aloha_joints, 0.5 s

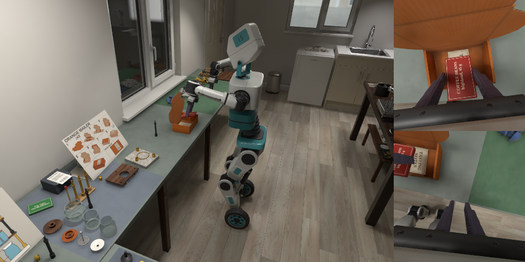R joints 118 68 -106 132 -82 87 -117, 359 -263 212, 13 0 -99, 0 -100 0, 28. L joints 103 4 -108 91 -92 71 -94, 476 -40 129, 26 -1 -97, -2 -100 0, 73. Torso joints 355. Base. Camera -112 1725 1064, 24 -83 -51, -96 -29 1
[1.798, 0.074, -1.892, 1.589, -1.610, 1.243, -1.638, 0.57, 2.068, 1.184, -1.852, 2.306, -1.432, 1.524, -2.044, 0.22, 0.355, 0.000, 0.000, 0.000]

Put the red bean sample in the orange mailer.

[1.683, 0.016, -2.017, 1.508, -1.834, 1.113, -1.550, 0.54, 2.068, 1.185, -1.852, 2.306, -1.432, 1.523, -2.044, 0.22, 0.355, 0.000, 0.000, 0.000]
